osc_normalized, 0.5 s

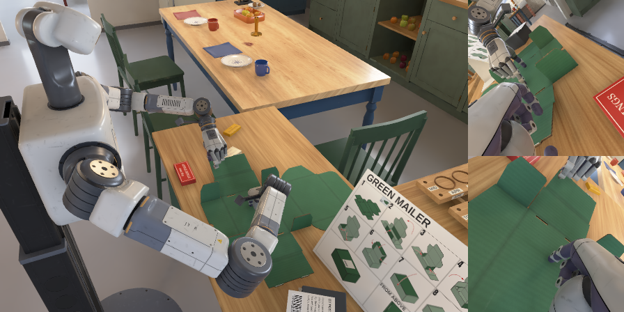R 509 -57 794, 1 0 -100, 7 100 0, 67, tips 17 -9 123, 15 102 125, 6 43 74, -10 40 66, -21 39 60. L 454 214 818, 0 -20 -98, 2 98 -20, 28, tips 16 -17 106, 16 -77 108, 6 -44 74, -10 -40 66, -22 -39 60. Base. Camera 123 -853 1700, 29 75 -60, 93 -38 -2

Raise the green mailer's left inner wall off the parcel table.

[0.000, 0.000, 0.000, 0.000, 0.000, 0.000, -0.09, 0.000, 0.000, 0.000, 0.000, 0.000, 0.000, 0.000, 0.000, 0.000, 0.000, 0.000, 0.000, 0.000, 0.000, 0.000, -0.005, -0.207, 0.127, -0.012, 0.001, 0.002, 0.43, 0.000, 0.000, 0.000, 0.000, 0.000, 0.000, 0.000, 0.000, 0.000, 0.000, 0.000, 0.000, 0.000, 0.000, 0.000, 0.000, 0.000, 0.000]
